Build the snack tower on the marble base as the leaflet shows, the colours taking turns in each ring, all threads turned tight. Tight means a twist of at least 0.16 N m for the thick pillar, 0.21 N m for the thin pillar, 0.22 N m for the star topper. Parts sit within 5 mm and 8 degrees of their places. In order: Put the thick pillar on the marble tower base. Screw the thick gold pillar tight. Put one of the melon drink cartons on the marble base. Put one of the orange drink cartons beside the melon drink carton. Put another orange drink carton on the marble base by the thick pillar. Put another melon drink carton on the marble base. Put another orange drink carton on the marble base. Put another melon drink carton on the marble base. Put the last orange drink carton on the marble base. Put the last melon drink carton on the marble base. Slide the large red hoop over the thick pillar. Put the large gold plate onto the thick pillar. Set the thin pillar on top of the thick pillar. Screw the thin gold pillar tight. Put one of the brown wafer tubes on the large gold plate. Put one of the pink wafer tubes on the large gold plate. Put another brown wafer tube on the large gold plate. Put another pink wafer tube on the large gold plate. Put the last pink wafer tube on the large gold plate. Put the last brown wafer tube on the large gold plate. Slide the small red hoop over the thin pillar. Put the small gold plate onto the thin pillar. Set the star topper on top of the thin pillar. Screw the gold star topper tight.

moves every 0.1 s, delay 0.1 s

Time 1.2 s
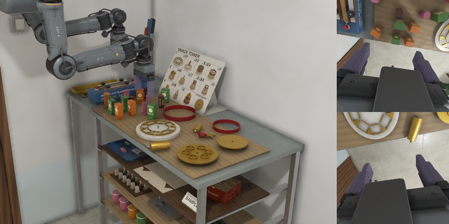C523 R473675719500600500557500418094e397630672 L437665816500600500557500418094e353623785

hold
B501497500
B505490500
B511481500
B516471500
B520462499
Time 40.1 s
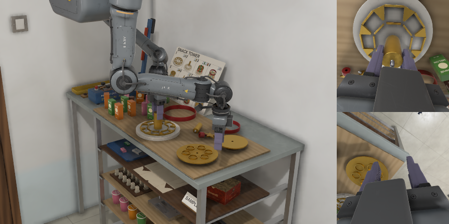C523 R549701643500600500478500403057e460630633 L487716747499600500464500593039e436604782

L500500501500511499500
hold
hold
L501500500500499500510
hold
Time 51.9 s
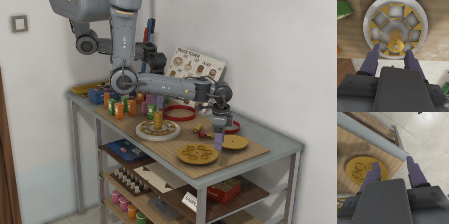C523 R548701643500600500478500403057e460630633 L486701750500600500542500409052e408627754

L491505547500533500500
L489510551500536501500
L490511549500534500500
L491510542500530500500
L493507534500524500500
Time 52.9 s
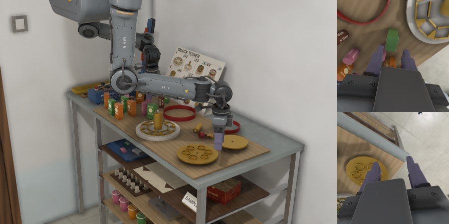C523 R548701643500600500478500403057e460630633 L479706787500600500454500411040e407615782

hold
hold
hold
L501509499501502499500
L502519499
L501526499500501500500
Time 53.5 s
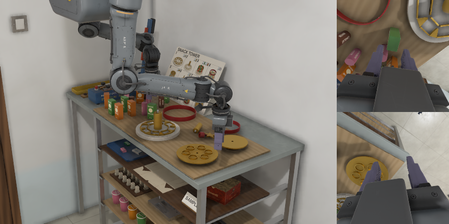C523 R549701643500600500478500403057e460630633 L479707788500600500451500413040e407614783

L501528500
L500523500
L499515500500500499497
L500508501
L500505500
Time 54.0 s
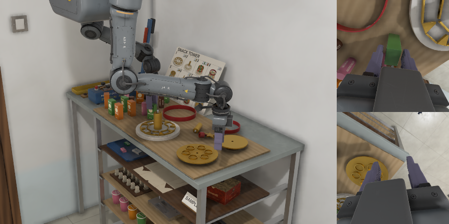C523 R548701643500600500478500403057e460630633 L479720788500600500451500413040e411616780

L501502499500500500497
hold
hold
L500500500500500500497
hold
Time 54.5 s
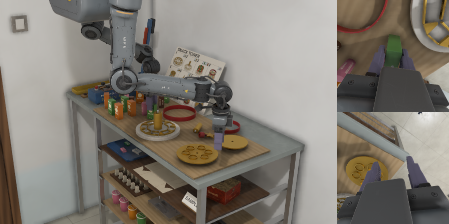C523 R548701643500600500478500403057e460630633 L479721788501600500450501413034e411616779

L500500500500500500497
hold
L500500500500500500497
hold
hold
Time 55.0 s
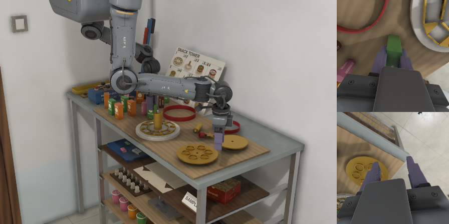C523 R548701643500600500478500403057e460630633 L479721788500600500450500413027e411616779

hold
L500491499
L501480496500499500500
L506469487500495500500
L512462476500490500500
L518463466500486500500
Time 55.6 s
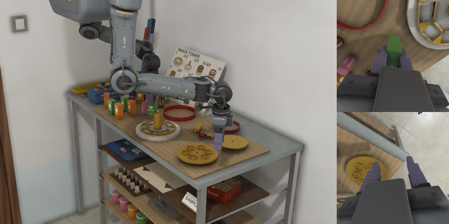C523 R548701643500600500478500403057e460630633 L480713785500600500453500411027e408616780

L519469461500484500500
L517476465500486500500
L513481473500489500500
L509487482499492500500
L506492489499495500500
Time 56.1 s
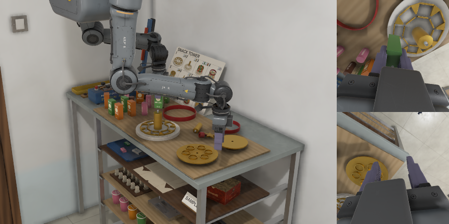C523 R548701643500600500478500403057e460630633 L488698768501600501476501403027e413621770

L503496494
L502498497500499500500
L501499499
hold
hold
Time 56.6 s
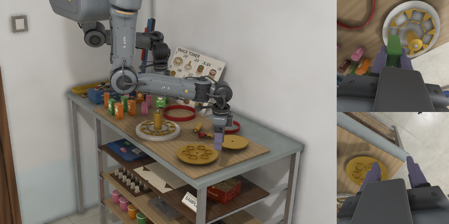C523 R548701643500600500478500403057e460630633 L490695764501600500482500402027e415621767

L500510500
L500520500
L499529500500501501500
L500534500
L500532500
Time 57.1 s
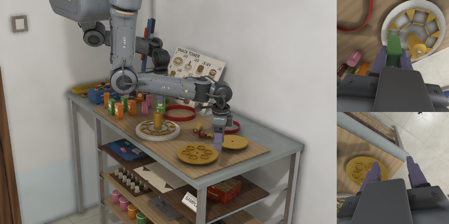C523 R548701643500600500478500403057e460630633 L490705764500600500482500402027e415621768

L499525500
L500518500
L500512500
L500507501
L500504500
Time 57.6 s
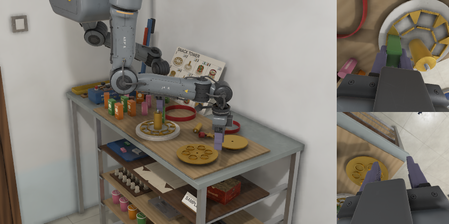C523 R548701643500600500478500403057e460630633 L490716764500600500482500402027e416620768

hold
hold
L500501500500500500508
hold
hold
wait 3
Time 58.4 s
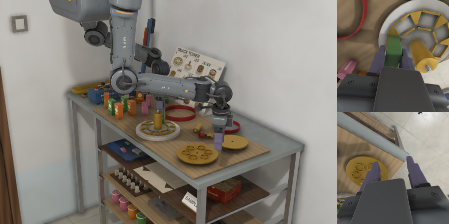C523 R548701643500600500478500403057e460630633 L490717764500600500482500402035e417620768

L500498500
L500491500
L499483500
L499476501500499500500
L497473503500495500505
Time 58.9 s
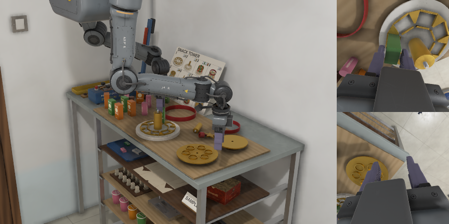C523 R548701643500600500478500403057e460630633 L490713764500600500482500402035e415621769

L491479508500484500500e489503498
L484489514500472500500
L478497520500462500500
L475501522500455500500
L474502524500453500500
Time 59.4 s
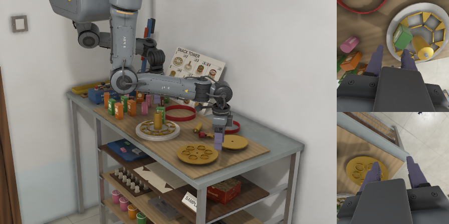C523 R548701643500600500478500403057e460630633 L484704770501600500521500402040e407623766

L474502524499453500500
L474502524500452500500
L473502524500452501500
L473502524500453500500
L474502524501453500500
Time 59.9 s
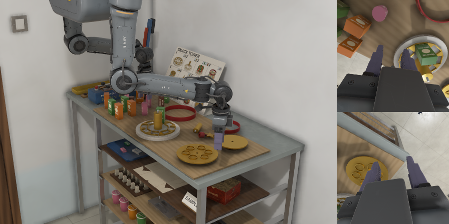C523 R548701643500600500478500403057e460630633 L469705783500600500591500458040e395628755

L474502523501455500500e489502484
L477502521500458500500e493502486
L481501519500465500500
L486501513500474500500
L491501509501483500500
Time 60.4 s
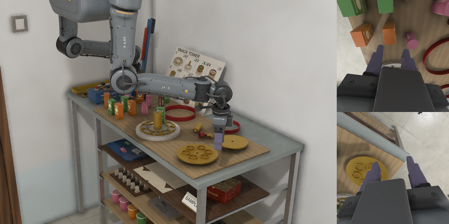C523 R548701643500600500478500403057e460630633 L456706795500600499592500538040e390629745

L494500505501489500500
L496500503500494500500
L499500502500498500500
hold
hold
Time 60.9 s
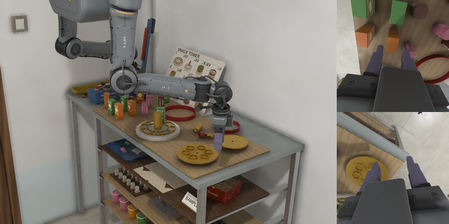C523 R548701643500600500478500403057e460630633 L453706798500600500583500556040e390629743

hold
L499509499500499500500
L498519498
L498526498500499500500
L500528499
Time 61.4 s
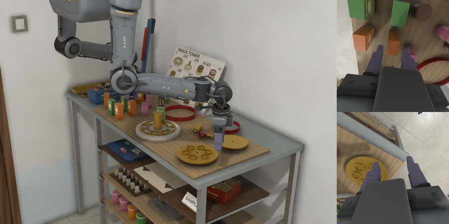C523 R548701643500600500478500403057e460630633 L452712798500600500582500557040e388629745

L501522500
L500515500500500500497
L500508500
L500504500
hold
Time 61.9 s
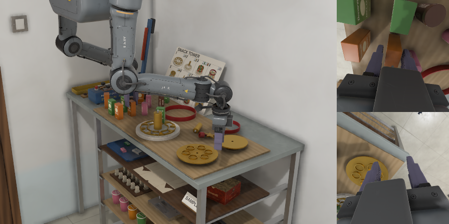C523 R548701643500600500478500403057e460630633 L452721798500600500582500557040e389628750

hold
L500500500500500500497
hold
L500500500500500500497
hold
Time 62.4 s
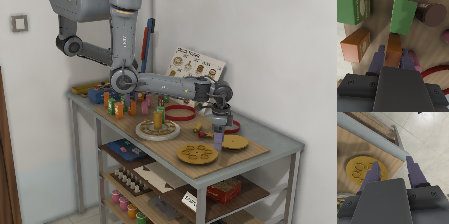C523 R548701643500600500478500403057e460630633 L452721798500600500582500557031e389628750

L500500500500500500497
hold
L500500500500500500497
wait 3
L501494497500503500500
L504487493500508500500e495499499
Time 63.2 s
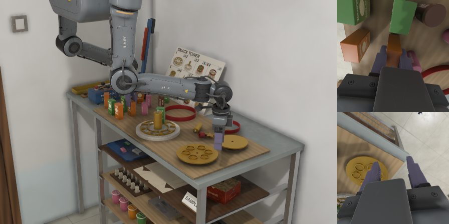C523 R548701643500600500478500403057e460630633 L452721798500600500582500557027e389628750

L512481483500520500500
L519479474500533500500
L524478466500541500500
L526476463500545500500
L527475463500547500500e513501503
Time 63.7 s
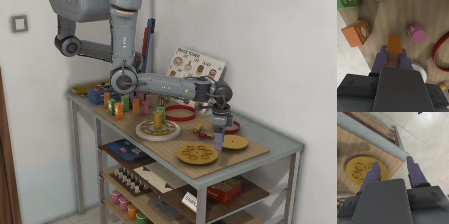C523 R548701643500600500478500403057e460630633 L458712788500600500598500522027e387628750

L527476463500547500500e519501502
L524478466499543501500e523502497
L522481470499537501500e524503488
L518485477500529500500e519503481
L513489482500521500500e513503480
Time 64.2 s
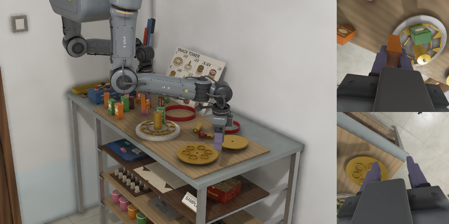C523 R549701643500600500478500403057e460630633 L473699767500600501577500436027e397629748

L507493488499514500500e509502484
L505495493499509500500e506501490
L503498496500505500500e502500494
L502499497500502500500e500500496
Le500500497
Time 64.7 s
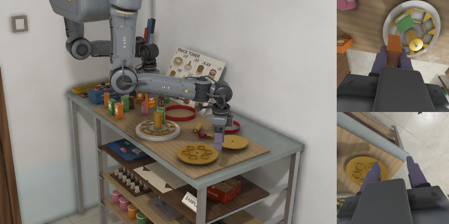C523 R548701643500600500478500403057e460630633 L478695761500600500557500418027e401630741

hold
hold
L500509501
L501520501
L500529501
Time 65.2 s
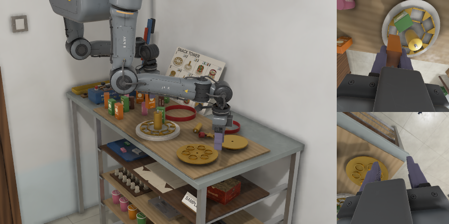C523 R549701643500600500478500403057e460630633 L478696761500600500557500418027e400630743

L500534500500500500500
L499532500
L500526501
L500519500
L500512500
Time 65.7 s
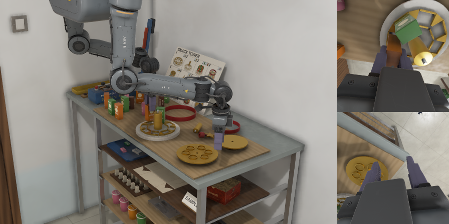C523 R548701643500600500478500403057e460630633 L478713761500600500557500418027e399627757

L500507500
L500503500
L500501500
hold
hold
L500501500500500500508
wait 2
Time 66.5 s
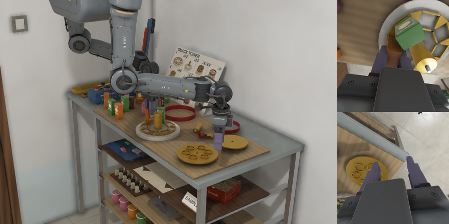C523 R548701643500600500478500403057e460630633 L478717761500600500557500418027e399627758

hold
hold
hold
L500495500
L500486500
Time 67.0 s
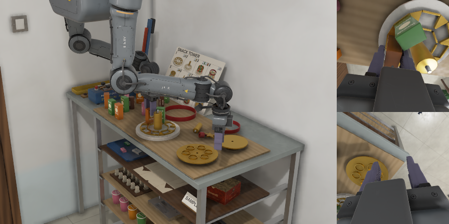C523 R548701643500600500478500403057e460630633 L478717761500600500557500418035e399627758

L499478500
L498472501500498501500
L492475505500490501505
L481486512500480500500
L469495518500468500500
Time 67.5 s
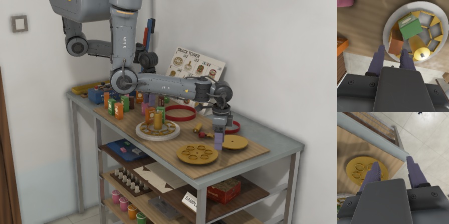C523 R549701643500600500478500403057e460630633 L477705762500600500562500422035e397628752

L462500524500458500500e471501480
L458503526500453500500
L456503529501451500500
L457503527500453500500
L461503525500457500500
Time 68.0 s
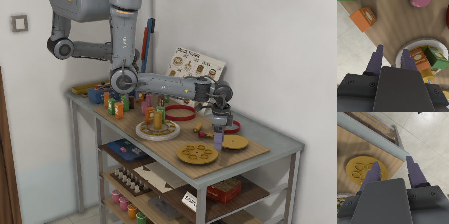C523 R548701643500600500478500403057e460630633 L453705777500600500600500498040e381629739

L467502521501463500500
L474501516501471500500
L482501511500480501500
L489501507500487501500
L494501505501492500500
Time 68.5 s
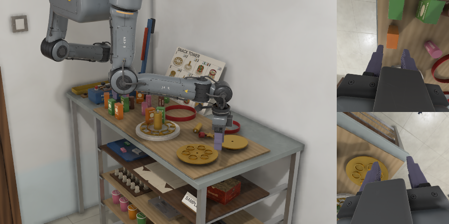C523 R548701643500600500478500403057e460630633 L438706786499600500585501553040e378628727

L496500503
L499500501500499500500
hold
hold
hold
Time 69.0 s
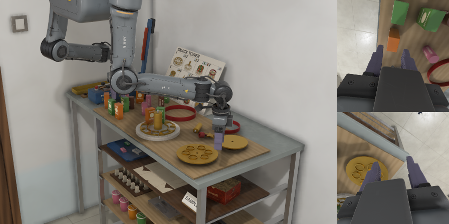C523 R548701643500600500478500403057e460630633 L437706787500600500582500557040e378628726

L500509500e495499510
L500518500500501500500
L499525501
L500528500
L500523499
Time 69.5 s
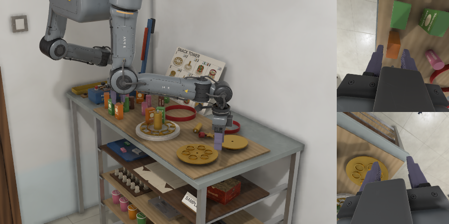C523 R548701643500600500478500403057e460630633 L437715787499600500582500557040e376627732

L500515500500500500497
L501508500
L501504500
hold
L499500500500500500497
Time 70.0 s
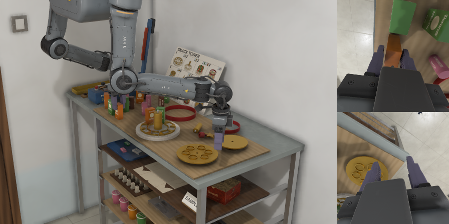C523 R548701643500600500478500403057e460630633 L437721787499600500582500557037e376627736

hold
L500500500500500500497
hold
L500500500500500500497
hold
